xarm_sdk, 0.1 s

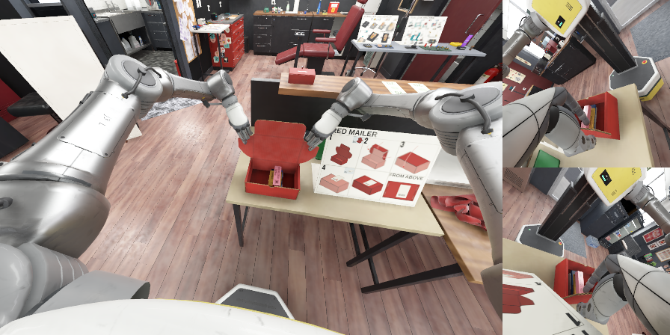R 707 -150 192, 15 21 -97, -83 56 0, 9, tips 16 33 134, 16 70 135, 7 47 80, -10 43 72. L 702 151 191, 15 -21 -97, 81 58 0, 10, tips 16 -32 134, 17 -70 135, 7 -47 81, -11 -43 72. Base. Head 10 48. Camera 136 14 658, 65 12 -75, 17 -98 0
right.set_servo_cartesian([706.9, -149.6, 192.3, -179.9, 15.0, -124.3])
right.set_gripper_position(77)
right.move_thumb(15.6, 32.6, 134.0)
right.move_index(16.5, 69.5, 135.4)
right.move_middle(7.0, 46.7, 80.5)
right.move_ring(-10.5, 43.5, 71.6)
left.set_servo_cartesian([702.3, 151.4, 191.4, -180.0, 14.7, 125.6])
left.set_gripper_position(83)
left.move_thumb(15.5, -32.2, 134.2)
left.move_index(16.8, -70.3, 135.1)
left.move_middle(6.8, -46.8, 80.5)
left.move_ring(-10.7, -43.3, 71.9)
base.move(0.0, 0.0, 0.0)
head.move(10.0, 48.0)

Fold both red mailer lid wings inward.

right.set_servo_cartesian([706.9, -149.6, 192.3, -179.9, 14.9, -124.3])
right.set_gripper_position(40)
right.move_thumb(16.1, 34.7, 134.0)
right.move_index(16.5, 64.6, 135.4)
right.move_middle(6.9, 46.7, 80.6)
right.move_ring(-10.5, 43.5, 71.7)
left.set_servo_cartesian([702.2, 151.5, 191.5, -180.0, 14.7, 125.6])
left.set_gripper_position(42)
left.move_thumb(16.5, -36.6, 134.2)
left.move_index(16.8, -67.3, 135.1)
left.move_middle(6.7, -46.8, 80.8)
left.move_ring(-10.7, -42.6, 71.4)
